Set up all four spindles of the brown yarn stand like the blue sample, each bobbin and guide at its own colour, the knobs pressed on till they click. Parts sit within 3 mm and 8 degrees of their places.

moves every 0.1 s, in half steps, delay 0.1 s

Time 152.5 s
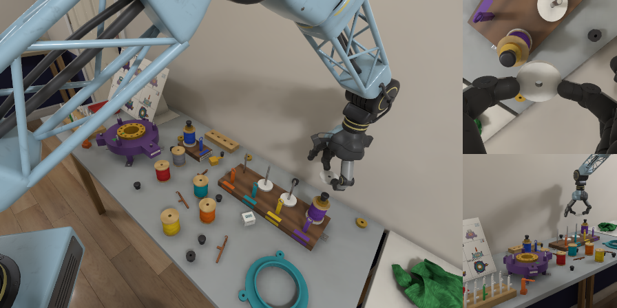C538 R580616380500600500508500600044t500464659i530595676m500531661r470595676e494485328

R401504557501562502500
R401504557498562501500
R401504557498562501500
R400504559500562500500e426482551
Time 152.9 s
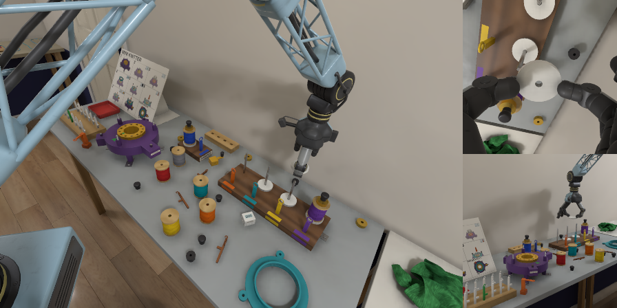C538 R563616390500600500545500589044t500464659i530595676m500531661r470595676e484481336

R400504556501562502500e425484550
R400504556501560502500e426488547
R405504555498558501500e430492542
R413504550498554501500
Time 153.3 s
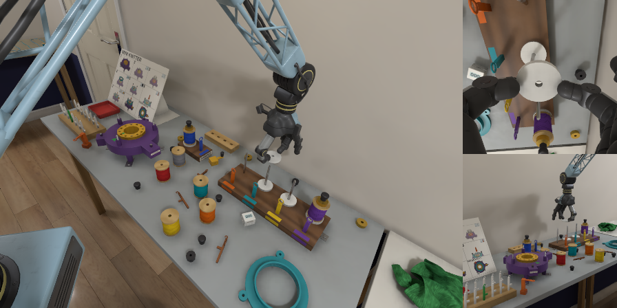C538 R540617403500600500582500558044t500464659i530595676m500531661r470595676e465477348

R423504544500546500500
R440510533501536502500
R457516525501526502500
R476522515500516500500
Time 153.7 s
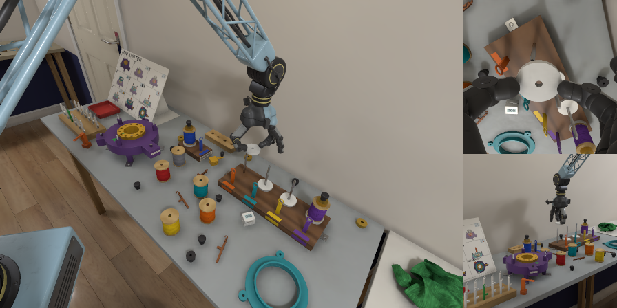C538 R527618411500600500595500532044t500464659i530595676m500531661r470595676e457477352

R490518506500506500500
hold
R502502499
hold
